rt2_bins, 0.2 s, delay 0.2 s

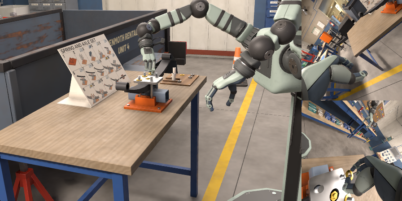R 566 -161 959, 1 1 -100, -1 100 1, 12, tips 13 21 91, 14 55 93, 5 38 54, -8 36 48. L 433 380 998, 0 0 -100, -97 25 0, 40, tips 37 -22 103, 17 -75 105, 6 -75 107, -11 -74 102. Base. Camera 791 1357 1388, -13 -93 -34, -99 15 -3

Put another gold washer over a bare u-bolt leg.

0 128 127 127 128 128 128 255 128 128 128 128 128 128 128 128 128 128 128 128 128 128 128 128 128 128 129 128 128 128 128 128 128 128 128 128 128 128 128 128 128 128
